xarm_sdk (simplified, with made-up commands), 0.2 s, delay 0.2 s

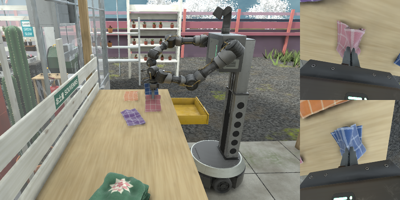R 625 -178 901, 0 0 -100, 0 -100 0, 2. L 628 155 902, 0 0 -100, 0 -100 0, 2. Base. Camera 724 1748 1486, -4 -93 -36, -100 4 0
right.set_servo_cartesian([625.2, -177.9, 901.0, 179.8, 0.0, -0.2])
right.set_gripper_position(19)
left.set_servo_cartesian([628.4, 155.2, 902.1, 180.0, -0.1, 0.2])
left.set_gripper_position(19)
base.move(0.0, 0.0, 0.0)

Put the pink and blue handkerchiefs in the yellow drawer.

right.set_servo_cartesian([624.8, -177.9, 935.3, 179.8, -0.1, -0.5])
right.set_gripper_position(0)
left.set_servo_cartesian([628.3, 155.3, 936.5, 180.0, 0.0, 0.2])
left.set_gripper_position(0)
base.move(0.1, 0.0, 0.0)
